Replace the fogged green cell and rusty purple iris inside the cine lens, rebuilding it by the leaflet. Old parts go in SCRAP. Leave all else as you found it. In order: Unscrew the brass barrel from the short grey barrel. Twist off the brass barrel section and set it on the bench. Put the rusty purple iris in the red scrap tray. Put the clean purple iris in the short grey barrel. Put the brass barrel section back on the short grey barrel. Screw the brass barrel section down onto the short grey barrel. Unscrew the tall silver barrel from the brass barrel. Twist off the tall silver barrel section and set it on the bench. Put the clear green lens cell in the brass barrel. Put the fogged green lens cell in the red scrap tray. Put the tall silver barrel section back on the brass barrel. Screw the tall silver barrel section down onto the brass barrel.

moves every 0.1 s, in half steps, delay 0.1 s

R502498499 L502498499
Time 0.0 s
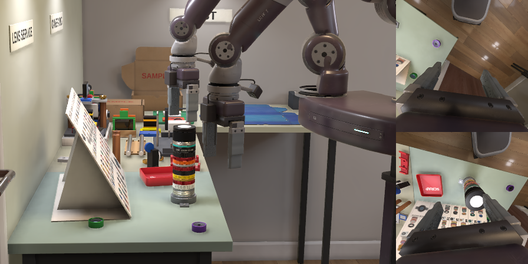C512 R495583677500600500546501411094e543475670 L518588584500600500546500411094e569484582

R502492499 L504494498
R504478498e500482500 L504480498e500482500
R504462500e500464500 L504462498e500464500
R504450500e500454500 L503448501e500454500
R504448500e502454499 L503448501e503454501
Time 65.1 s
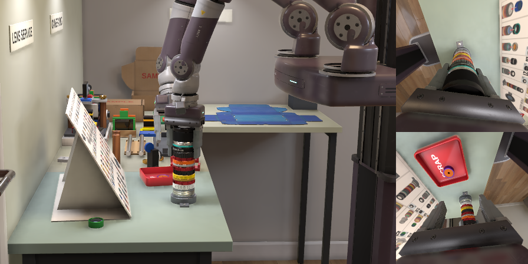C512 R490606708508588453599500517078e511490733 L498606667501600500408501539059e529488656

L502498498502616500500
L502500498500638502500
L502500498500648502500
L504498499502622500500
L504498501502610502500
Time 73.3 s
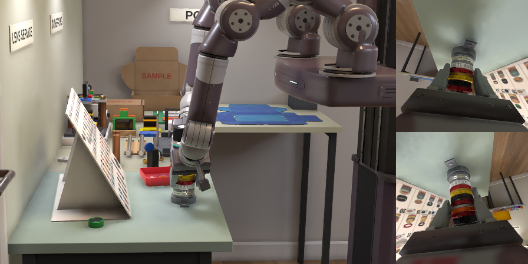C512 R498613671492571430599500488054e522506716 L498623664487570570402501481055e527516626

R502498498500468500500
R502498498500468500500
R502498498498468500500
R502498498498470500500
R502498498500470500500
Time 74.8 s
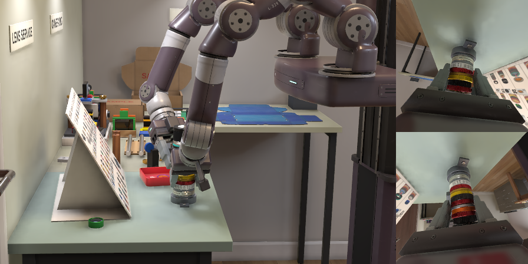C512 R495613671534571438587500549054e510512714 L498623664487570570402501481055e527516626

Re486498496
R502498498
hold
L502498500500500502523
R499494508
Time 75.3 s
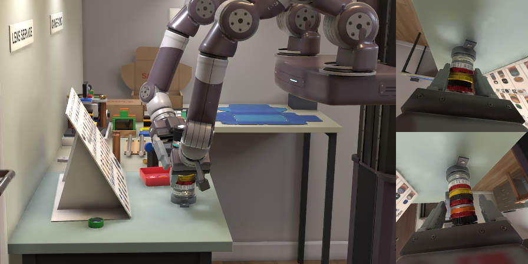C512 R496613671535570438587500549077e508512713 L498623664487570570402501481055e527516626

R493490517 L502498500
R481482540502502500500
R472474562504506503500
R475474577509512506500 L503492492498500500500
R489480579515520506500 L507482481492500499500
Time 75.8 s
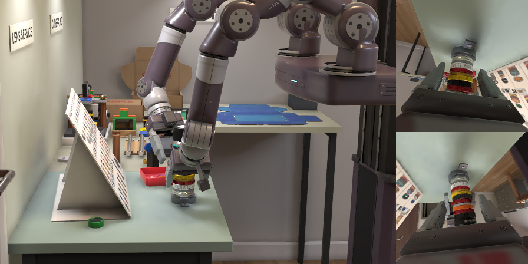C512 R492610678533571438588500548077e507508719 L498623664487571570402500481078e527516626

R502486577521524507500 L509466467484502497500
R504490576523526508500 L512450453476504496500
R504490574521526507500 L507442455468508495500
R505490572521526505500 L503444468464512494500
R503492559519522505500 L499446480464514494500
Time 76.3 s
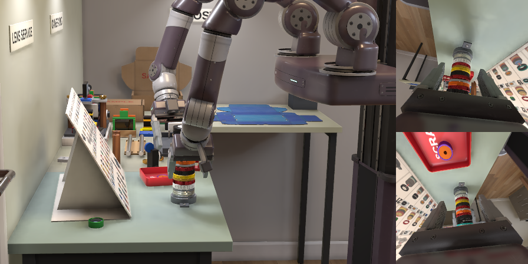C512 R491607698516582445596500528077e511496729 L500614655490581558401500484078e529501625

R502494541514514502500 L499446484464516494500
R502496523508508501500 L499444484464516496500
L499444484464516498500
L497440491465518501500
L497434504467522501500
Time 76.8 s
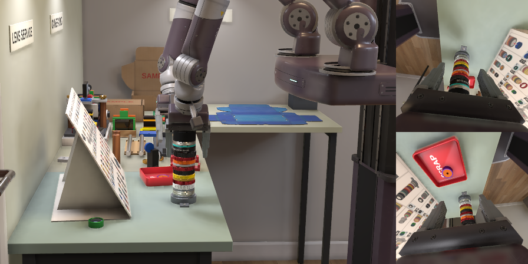C512 R491605708508588452599500516077e514491733 L499600650499595530400500497078e531482633

L495428517471526501500
L497428532473528502500
L496446550479530503500
L499474571483534503500
L499494569489530502500
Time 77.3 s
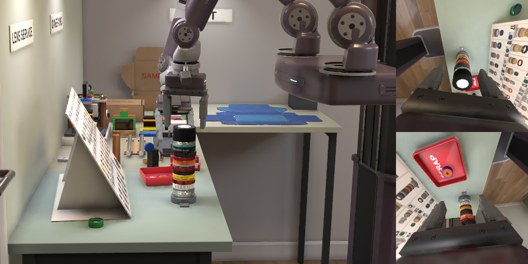C512 R491605708508588453599500517077e514491733 L498583656501600506402500520078e537468645

L502500553494520501500
L501500529498510502500
L502500511500504500500
hold
hold
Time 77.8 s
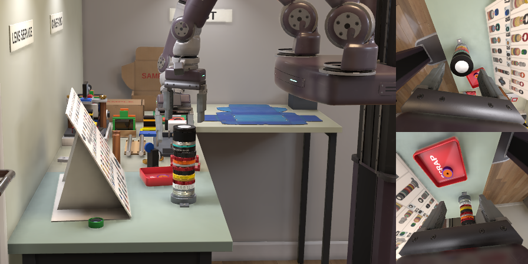C512 R491605708508588453599500517077e514491733 L498583667500600500407500536078e537470654

hold
L502500498
L503508496502504500500
L503520494502510500492
L503536494500518500500
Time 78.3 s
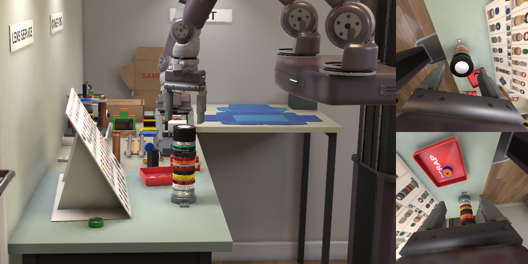C512 R491605708508588453599500517077e514491733 L498584667501600501407500537078e537470653

L501548496500524502500
L502558498500530502500
L502562500500532502500
L502560500500532500500
L502554498500528500500
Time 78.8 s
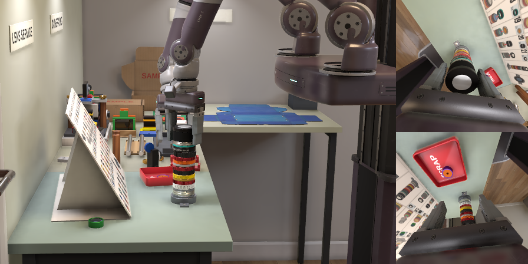C512 R491605708508588453599500517077e514491733 L497599667500600500419500559070e531479655

L504540499500520502500
L502524498502518502500
L502510498502538500500
L502502498500564500500
L502498498500588502500
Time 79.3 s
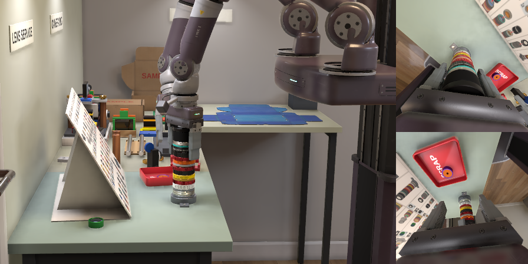C512 R491605708508588453599500517077e514491733 L498606667501600501439500579070e528487656

L502498500500602502500
L502498498500598502500
L502498498500580500500
L502498498500548500500
hold
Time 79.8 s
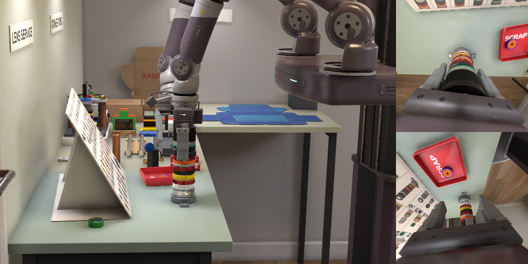C512 R491605708508588453599500517077e514491733 L498606667500600500513500599070e528487656

hold
hold
L502498498500500500460
L502498498500500500460
L502498498500500500460
L502498498500500500490
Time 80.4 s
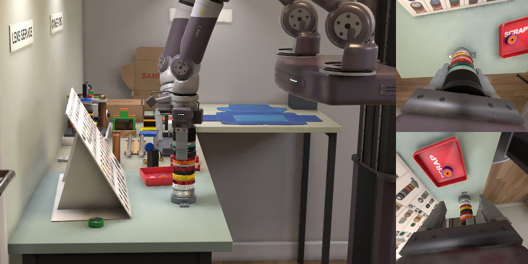C512 R491605708508588453599500517077e514491733 L498606667500600500517500599059e528487656

L502498498502482500490
L502498498502452500490
L502498500500424500500
L502498500500402500500
L502498498502390500500
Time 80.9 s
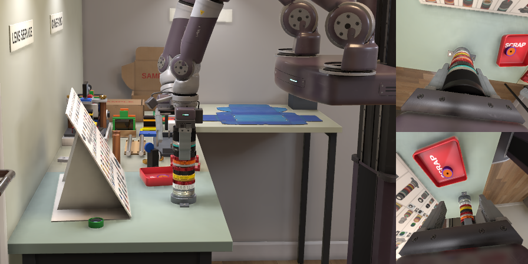C512 R491605708508588453599500517077e514491733 L498606667500600500486500599059e528487656

L502498498502386500500
L502498500500386500500
L502498500500386500500
L502498498502386500500
L502498498502386500500
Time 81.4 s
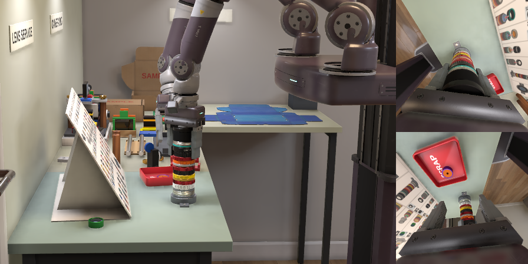C512 R491605708508588453599500517077e514491733 L498606667500600499409500541059e528487657

L502498500502386500500
L502498500502386500500
L502498500502386500500
L502498500502384500500
L502498500502384500500
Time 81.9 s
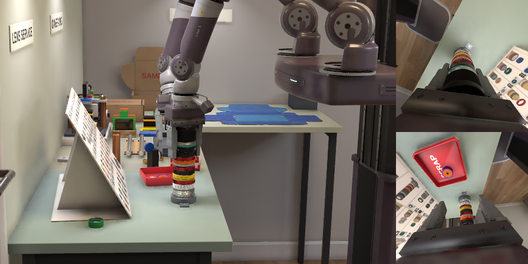C512 R491605708508588453599500517077e514491733 L498606667500600500418500443059e528487656

L502498500502386500500
L502498500502386500500
L502498500502386500500
L502498500502386500500
L502498500502386500500
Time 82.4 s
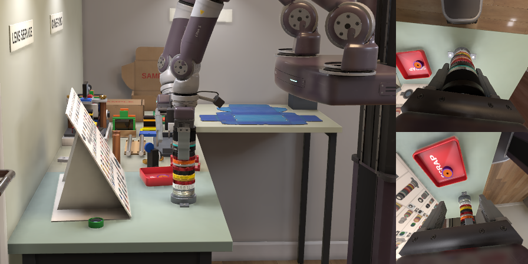C512 R491605708508588453599500517077e514491733 L498606667500600500507500400059e528487656

L502498500502386500500
L500498500502386500500
L500498500502386500500
L502498500502386500500
L502498500502386502500
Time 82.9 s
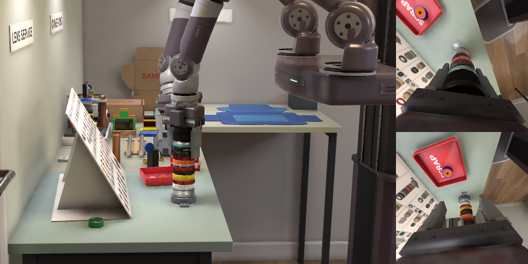C512 R491605708508588453599500517077e514491733 L498606667501600500589499455059e528487656

L502498500500386500500
L500498500500384500500
L502498498502384500500
L502498498502394502500
L502498500500408500500
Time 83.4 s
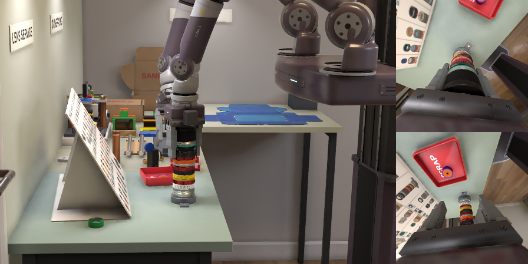C512 R491605708508588453599500517077e514491733 L498606667501600500584499554059e528487656

L502498500500436500500
L502498498500468500500
hold
hold
L502498498500502500511
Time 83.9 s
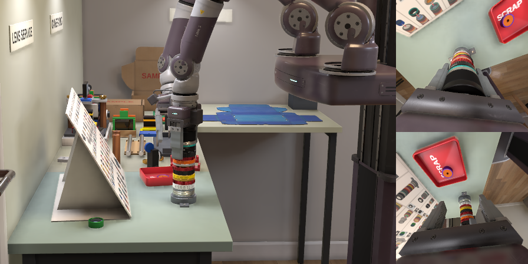C512 R491605708508588453599500517077e514491733 L498606667501600500549500587059e528487656

hold
hold
hold
L502500500500504502500
L502500500500530502500
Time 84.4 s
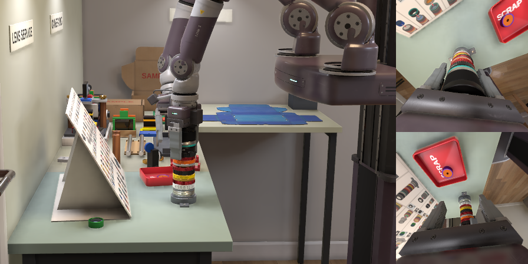C512 R491605708508588453599500517077e514491733 L498606667500600500550500586070e528487656

L502498498500562500500
L502498498500590500500
L502498498500606500500
L502498498500612500500
L502498498500614500500
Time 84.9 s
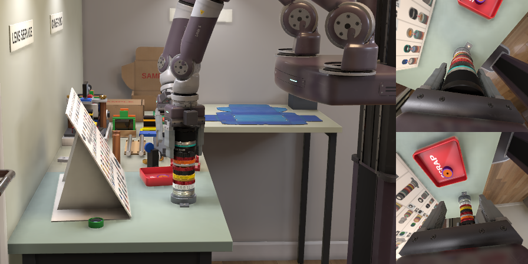C512 R491605708508588453599500517077e514491733 L498606667500600500594500534070e528487656

L502498498500614500500
L502498498500614500500
L502498498500614500500
L502498498500614500500
L502498498500614502500
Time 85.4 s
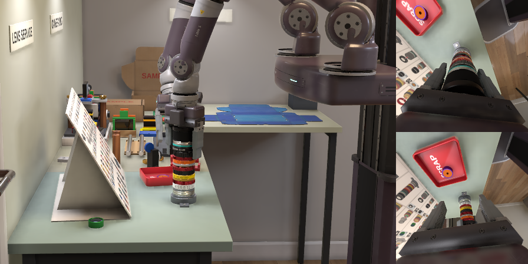C512 R491605708508588453599500517077e514491733 L498606667500600500578500437070e528487656

L502498498500614502500
L502498498500614500500
L502498500500614500500
L502500500500614500500
L502498498500614500500
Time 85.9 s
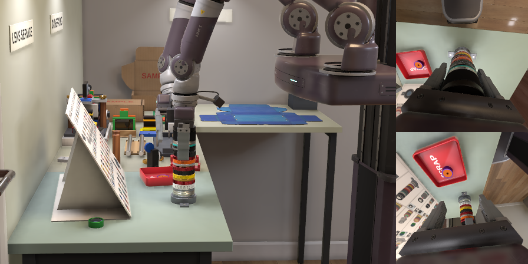C512 R491605708508588453599500517077e514491733 L498606667500600500486500401070e529487656

L502498498500616502500
L502498498500616502500
L502498498500614502500
L502498498500614500500
L502498498498614500500
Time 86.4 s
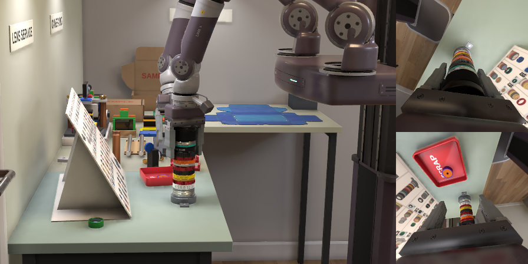C512 R491605708508588453599500517077e514491733 L498606667500600501408500461070e529487656

L502500498498614502500
L502498498500614502500
L502498498500614500500
L502498498500614500500
L502500498500614502500
